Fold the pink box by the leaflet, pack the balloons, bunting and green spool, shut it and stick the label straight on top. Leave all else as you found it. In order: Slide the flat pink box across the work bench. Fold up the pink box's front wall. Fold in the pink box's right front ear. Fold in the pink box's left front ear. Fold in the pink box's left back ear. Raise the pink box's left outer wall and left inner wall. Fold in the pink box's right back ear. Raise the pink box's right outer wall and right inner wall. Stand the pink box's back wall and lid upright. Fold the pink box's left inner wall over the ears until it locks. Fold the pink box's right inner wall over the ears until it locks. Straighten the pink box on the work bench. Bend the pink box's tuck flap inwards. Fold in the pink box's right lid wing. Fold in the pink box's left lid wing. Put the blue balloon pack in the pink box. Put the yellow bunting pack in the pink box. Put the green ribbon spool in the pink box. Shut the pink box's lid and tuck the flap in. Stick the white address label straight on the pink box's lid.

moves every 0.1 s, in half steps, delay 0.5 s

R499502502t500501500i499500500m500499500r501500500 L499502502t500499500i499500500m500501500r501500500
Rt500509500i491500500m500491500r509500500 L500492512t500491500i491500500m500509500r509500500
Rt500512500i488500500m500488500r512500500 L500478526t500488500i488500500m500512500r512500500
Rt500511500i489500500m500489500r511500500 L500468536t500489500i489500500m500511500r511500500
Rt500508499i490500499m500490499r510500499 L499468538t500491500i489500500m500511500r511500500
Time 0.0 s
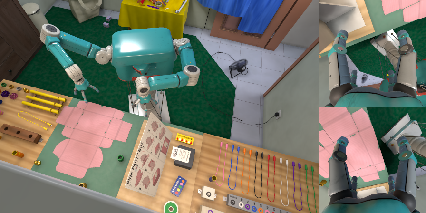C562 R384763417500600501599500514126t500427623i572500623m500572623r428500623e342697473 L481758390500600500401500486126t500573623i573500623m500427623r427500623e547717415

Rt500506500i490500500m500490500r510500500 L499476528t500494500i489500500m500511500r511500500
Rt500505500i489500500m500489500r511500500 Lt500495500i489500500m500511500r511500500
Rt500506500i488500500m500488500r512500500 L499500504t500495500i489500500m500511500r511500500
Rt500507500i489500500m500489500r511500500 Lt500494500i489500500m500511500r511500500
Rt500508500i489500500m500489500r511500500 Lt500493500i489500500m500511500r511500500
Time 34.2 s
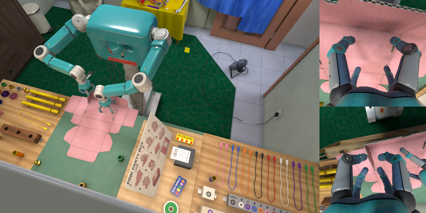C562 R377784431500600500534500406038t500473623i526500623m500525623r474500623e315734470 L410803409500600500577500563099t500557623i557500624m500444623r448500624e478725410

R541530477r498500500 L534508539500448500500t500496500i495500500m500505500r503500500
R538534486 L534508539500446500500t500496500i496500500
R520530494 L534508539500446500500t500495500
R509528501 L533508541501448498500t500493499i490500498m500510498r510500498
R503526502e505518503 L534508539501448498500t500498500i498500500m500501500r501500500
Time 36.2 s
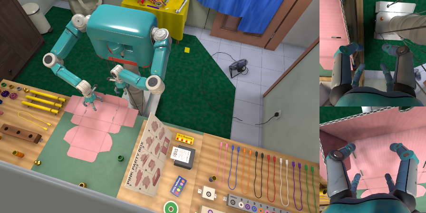C562 R384803417500600500536500407099t500444623i556500623m500556623r444500623e327743463 L436794440500600500445500584060t500537623i536500623m500464623r464500623e497725404

R502532501
R501522503
L500502500
hold
hold
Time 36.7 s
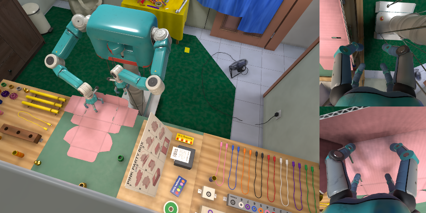C562 R383809417500600500536500407099t500444623i556500623m500556623r444500623e328746463 L436794440500600500446500584060t500537623i536500623m500464623r464500623e497725404

Rr501500501
hold
L499502497
hold
Rm500501501 L499502497
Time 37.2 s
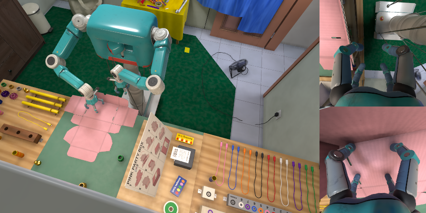C562 R384811417500600499536499407098t500444623i556500623m500556623r443500622e329747464 L436794440500600500446500584060t500537623i536500623m500464623r464500623e497725404

Rr501500502
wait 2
L498526489
L496548476501506498500t500503500i504500500m500496500r496500500
Rr501500501 L498542463501522498500
L500522452500538500500t500504500i504500500m500496500r496500500
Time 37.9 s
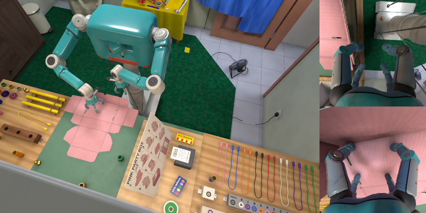C562 R384811417500600499536499407098t500444623i556500623m500556623r443500623e329747464 L436794440499600500446500584060t500537623i536500623m500464623r464500623e497725404

Rm500501500 L503510447499550502500t500504500i506500500m500496500r496500500
Rt500499499 L504514443500558500500i509500501m500495500
Rr501500500 L500514450502564497500i508500501m500495500
Ri500500501 L497502460501566498500t500501500i503500500r499500500
L494500465498566499500t500499500
